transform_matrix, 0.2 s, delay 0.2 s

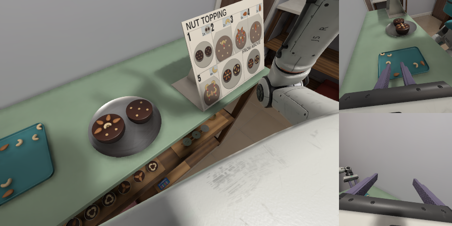R 447 -153 429, 79 61 -7, 61 -79 4, 128. L 496 357 64, 7 -75 -66, -100 -10 0, 35. Camera 137 -32 444, 54 -26 -80, -44 -90 0
right matrix: 0.033 0.610 0.792 0.447 0.072 -0.791 0.607 -0.153 0.997 0.037 -0.070 0.429; gripper: 0.128
left matrix: 0.066 -0.995 0.071 0.496 -0.653 -0.097 -0.751 0.357 0.754 0.003 -0.656 0.064; gripper: 0.035

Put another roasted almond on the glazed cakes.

right matrix: 0.033 0.609 0.793 0.447 0.072 -0.792 0.606 -0.153 0.997 0.037 -0.070 0.429
left matrix: 0.067 -0.995 0.071 0.497 -0.658 -0.098 -0.747 0.362 0.750 0.003 -0.661 0.053
